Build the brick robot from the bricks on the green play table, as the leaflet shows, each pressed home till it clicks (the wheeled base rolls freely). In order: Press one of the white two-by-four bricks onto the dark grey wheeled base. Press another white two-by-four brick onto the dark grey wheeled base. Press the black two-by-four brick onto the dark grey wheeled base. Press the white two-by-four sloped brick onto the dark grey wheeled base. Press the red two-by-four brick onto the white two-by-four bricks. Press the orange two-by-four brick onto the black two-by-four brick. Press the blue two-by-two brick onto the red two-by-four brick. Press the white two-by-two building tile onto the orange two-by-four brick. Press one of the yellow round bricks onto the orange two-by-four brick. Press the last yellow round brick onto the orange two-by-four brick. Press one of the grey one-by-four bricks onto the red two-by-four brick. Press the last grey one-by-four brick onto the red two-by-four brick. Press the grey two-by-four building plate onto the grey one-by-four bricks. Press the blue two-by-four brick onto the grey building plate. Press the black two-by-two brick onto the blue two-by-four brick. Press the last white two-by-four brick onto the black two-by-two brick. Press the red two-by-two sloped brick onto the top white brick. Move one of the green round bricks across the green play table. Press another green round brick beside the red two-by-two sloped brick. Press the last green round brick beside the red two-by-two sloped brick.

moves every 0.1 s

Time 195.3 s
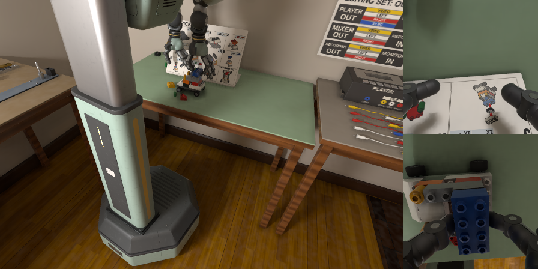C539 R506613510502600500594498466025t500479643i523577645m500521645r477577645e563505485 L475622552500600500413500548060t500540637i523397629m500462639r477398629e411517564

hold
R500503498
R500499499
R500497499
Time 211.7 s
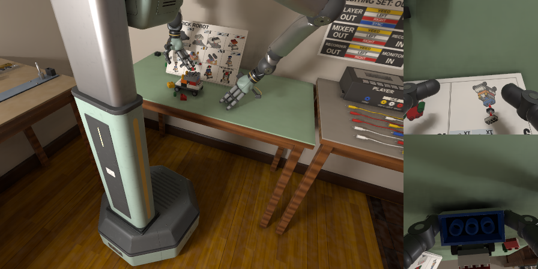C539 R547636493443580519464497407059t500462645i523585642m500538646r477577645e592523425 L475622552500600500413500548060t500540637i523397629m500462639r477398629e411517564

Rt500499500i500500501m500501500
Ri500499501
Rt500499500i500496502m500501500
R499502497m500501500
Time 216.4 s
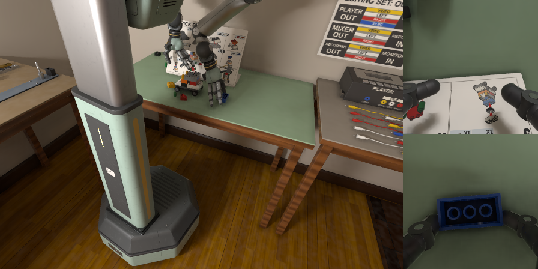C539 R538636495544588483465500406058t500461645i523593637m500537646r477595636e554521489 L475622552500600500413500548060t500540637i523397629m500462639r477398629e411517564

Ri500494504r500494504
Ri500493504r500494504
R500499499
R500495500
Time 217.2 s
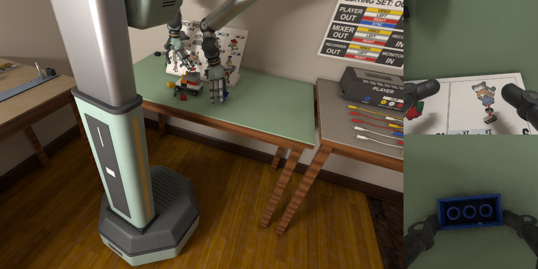C539 R538632495529595489464500407058t500461645i523581644m500537646r477585642e566513482 L475622552500600500413500548060t500540637i523397629m500462639r477398629e411517564

R504496497511500529500i500501499r500496502
R503496498511500529500e552499423
R503496498511499529500i500499500r500495502e542511416
R503498498511499529500e528514424
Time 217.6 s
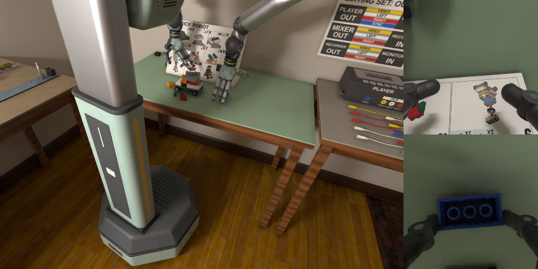C539 R539631494486599504465499406058t500461645i523582644m500537646r477581644e589511450 L475622552500600500413500548060t500540637i523397629m500462639r477398629e411517564

R505500498512500529500
R505501498512500528500i500497501
R504501498511500529500
R503501498511500529500
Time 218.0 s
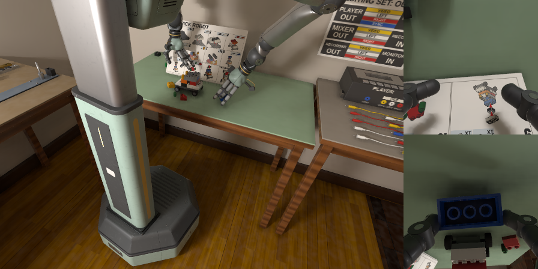C539 R539631494447583519465499406058t500461645i523578645m500537646r477577645e593516428 L475622552500600500413500548060t500540637i523397629m500462639r477398629e411517564

R503502498511500527500
R502504498507500516500
R500506499
R499505500
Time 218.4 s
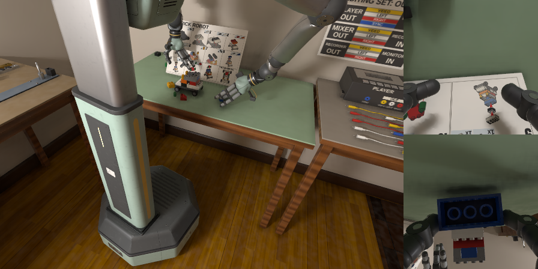C539 R540632494428565527465500406058t500462645i523578645m500537647r477577645e592523425 L476622552500600500413500548060t500540637i523397629m500462639r477398629e411517564

R499504499
hold
hold
Rt500509499m500486498
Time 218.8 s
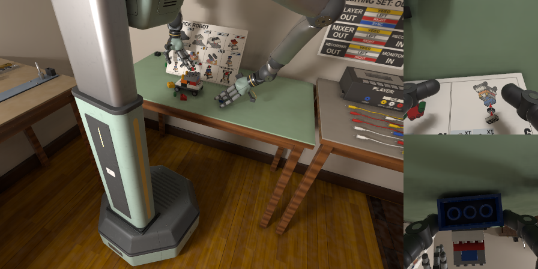C539 R540633494428564527465500406058t500461645i523578645m500537647r477577645e591524426 L475622552500600500413500548060t500540637i523397629m500462639r477398629e411517564

Rt500503500m500495500
Rt500499500m500501500
R499499500
Rm500501500
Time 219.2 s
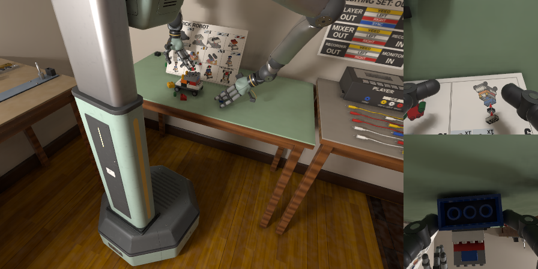C539 R540633494429565527465500406062t500460645i523578645m500539647r477577645e591524426 L475622552500600500413500548060t500540637i523397629m500462639r477398629e411517564

Rt500499500m500501500
hold
hold
R499498499500500498500
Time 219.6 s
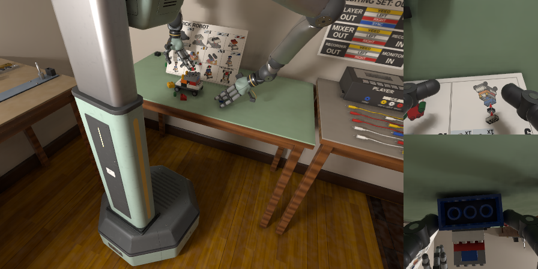C539 R540633494429565527465500406063t500459645i523578645m500540647r477577645e591523426 L475622552500600500413500548060t500540637i523397629m500462639r477398629e411517564

R498497500496500489500
R498495500491500479500e504481511
R497495501490501473500e503479519
R495496501490500471500
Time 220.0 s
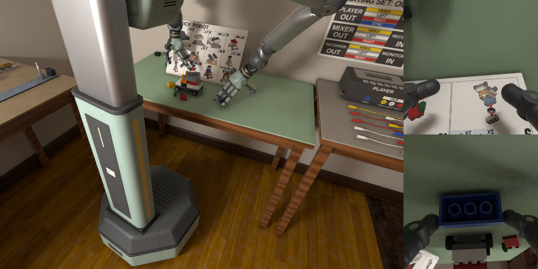C539 R540633494453586518464500407063t500459645i523578645m500540647r477577645e593517429 L475622552500600500413500548060t500540637i523397629m500462639r477398629e411517564

R495496501489500472500
R496496501489500472500
R495498501489500472500
R495500501489500472500e471499570
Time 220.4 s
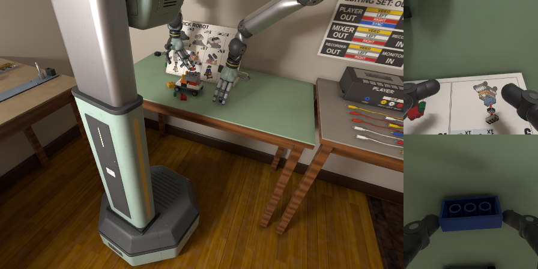C539 R539632494492600502465500406063t500459645i523578645m500540647r477577645e589514448 L476622552500600500413500548060t500540637i523397629m500462639r477398629e411517564

R495501502490500472500e459503575
R495502502490500471500
R495502501489501471500
R495502501490501473500t500501500
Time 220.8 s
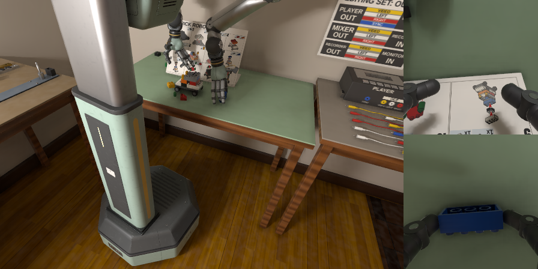C539 R539633494528595489465500406063t500459645i523578645m500540647r477577645e569517478 L475622552500600500413500548060t500540637i523397629m500462639r477398629e411517564

R496500501494500483500
Rt500502500
R500500498
hold
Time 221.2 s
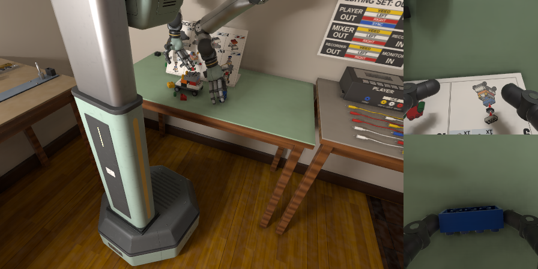C539 R538633495542589484465500406063t500460645i523578645m500540647r477577645e558520486 L475622552500600500413500548060t500540637i523397629m500462639r477398629e411517564

hold
hold
hold
R499500499
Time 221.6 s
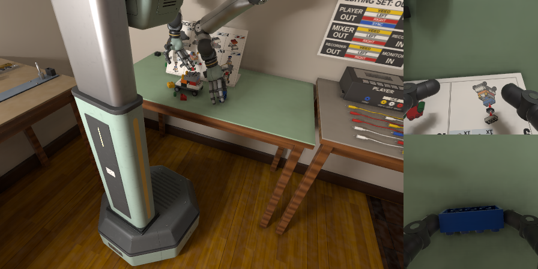C539 R538633495542589484465500406063t500460645i523578645m500540647r477577645e558521486 L475622552500600500413500548060t500540637i523397629m500462639r477398629e411517564

hold
R499499499t500502500
hold
hold
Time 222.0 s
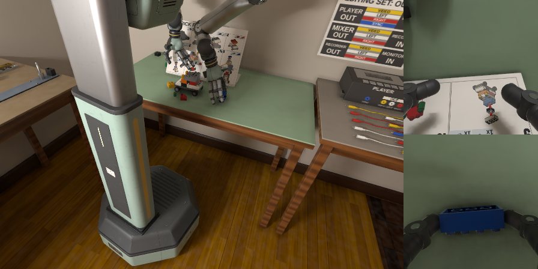C539 R538633495542589484465500406062t500461645i523578645m500540647r477577645e558521486 L475622552500600500413500548060t500540637i523397629m500462639r477398629e411517564

R500499499500500499500
Rt500487500i500524485m500494499r500524485
Rt500491500i500519489m500487498r500519489
Rt500497500i500509495m500482497r500509495
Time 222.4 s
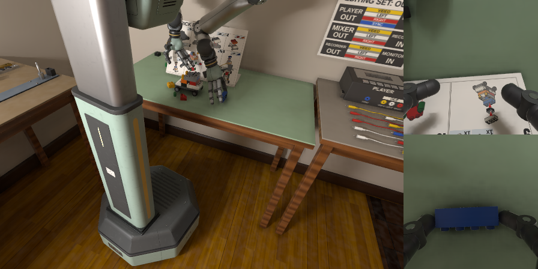C539 R538633495543589484465500406064t500454646i523593637m500536646r477593637e557521486 L475622552500600500413500548060t500540637i523397629m500462639r477398629e411517564

Rt500503500i500494504m500485498r500493504
R500500499t500508499i500493504m500489498r500493504
Rt500511499i500493504m500489498r500493504
Rt500513499i500493504m500487498r500494504
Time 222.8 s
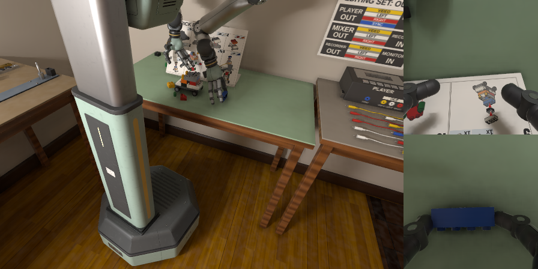C539 R538633495543589484465500406059t500453645i523587640m500530645r477587640e557521486 L475622552500600500413500548060t500540637i523397629m500462639r477398629e411517564

Rt500513499i500493504m500486497
Ri500494503m500484497r500494503
Ri500494503r500495503
R499498498r500496502
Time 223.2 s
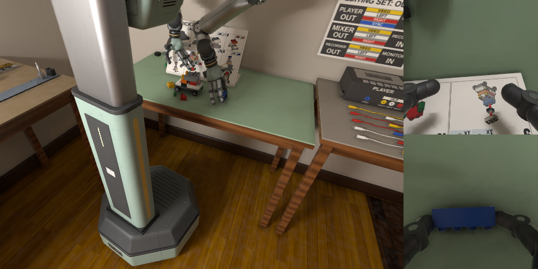C539 R538633495543589484465500406059t500454645i523580644m500530646r477581644e557521487 L475622552500600500413500548060t500540637i523397629m500462639r477398629e411517564

R499495497e499493503
R500493497502500506500e515485494
R502494497506500517500e543480471
R504496496509500525500
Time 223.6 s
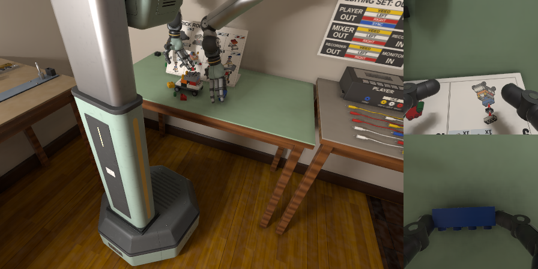C539 R538631494528596489465500406059t500454645i523578645m500530646r477579645e565516482 L475622552500600500413500548060t500540637i523397629m500462639r477398629e411517564

R505497497510500528500
R504498498511500528500
R504499498511500528500
R503501498511500528500
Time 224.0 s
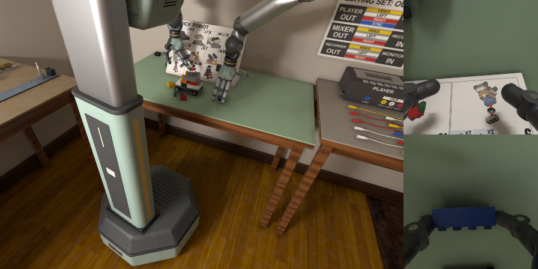C539 R538631493492600502465499406059t500454645i523578645m500530646r477579645e587512453 L476622552500600500413500548060t500540637i523397629m500462639r477398629e411517564

R504503499511500528500
R505504499511500528500
R505505498511500528500
R503505498509500522500
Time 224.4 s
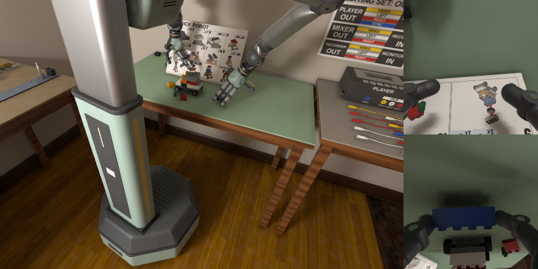C539 R539633493450584518464499407059t500454645i523578645m500530646r477579645e593516431 L475622552500600500413500548060t500540637i523397629m500462639r477398629e411517564

R502506499
R500505499502500503500
hold
hold
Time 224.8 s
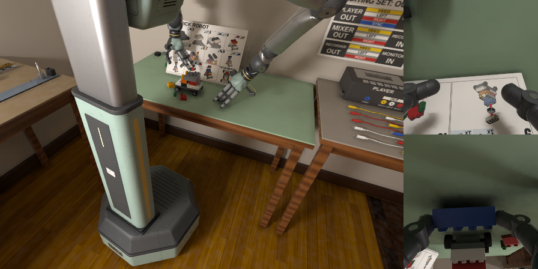C539 R540634493445581521465500407058t500455645i523578645m500531646r477579645e593518428 L476622552500600500413500548060t500540637i523397629m500462639r477398629e411517564

hold
Rt500505500m500491498
Rt500501500m500499500
Rt500499500m500501500
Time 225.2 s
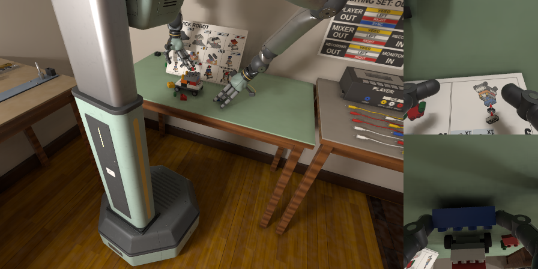C539 R540634493445581521464500407060t500454645i523578645m500531647r477579645e593518428 L476622552500600500413500548060t500540637i523397629m500462639r477398629e411517564

hold
Rt500499500m500501500
R499499500t500499500m500501500
Rt500494500i500502499m500505500r500502499
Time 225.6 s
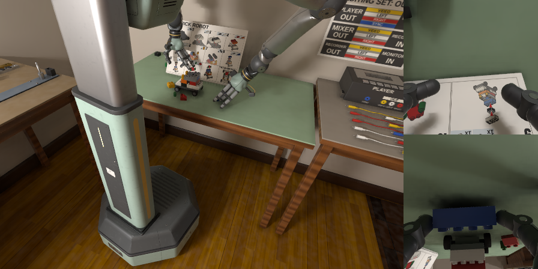C539 R539634493445581521465500406063t500453645i523578645m500533647r477579645e593519428 L475622552500600500413500548060t500540637i523397629m500462639r477398629e411517564

Rt500490500i500513493m500513500r500512493
Rt500489500i500517491m500517500r500515491
Rt500489500i500518488m500517500r500516490
Rt500493500i500513491r500514490
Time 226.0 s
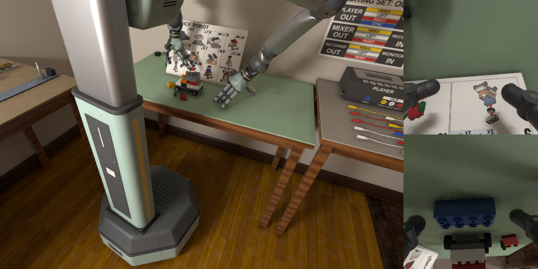C539 R540634493445581521465500406092t500441645i523596635m500550647r477594636e593518428 L475622552500600500413500548060t500540637i523397629m500462639r477398629e411517564

Rt500497500i500506495
Rt500501500i500507494r500506495
Rt500502500i500504496
Rt500503500i500503497r500502498
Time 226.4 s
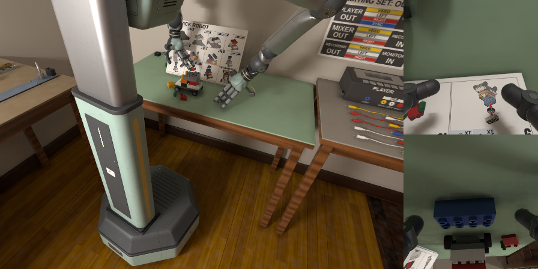C539 R540634493445581521465500406095t500441645i523601630m500553647r477601630e593518428 L475622552500600500413500548060t500540637i523397629m500462639r477398629e411517564

hold
R498496500497500494500t500503500
R497492502493501484500
R496490503491501477500
